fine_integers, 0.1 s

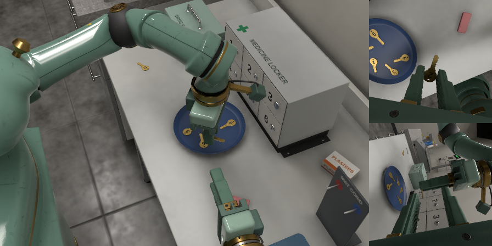R 460 -79 166, 11 99 -1, 0 1 100, 35. L 502 41 144, 1 1 -100, -66 -75 -1, 20. Camera 299 -413 800, 19 60 -78, 93 -37 -5
46022,-7897,16626,1184,21764,21521,3497,50204,4142,14420,-29334,11006,-80,1965

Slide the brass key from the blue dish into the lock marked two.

46005,-7886,16583,1169,21765,21513,3524,48954,2162,15464,-26403,17026,-19,0
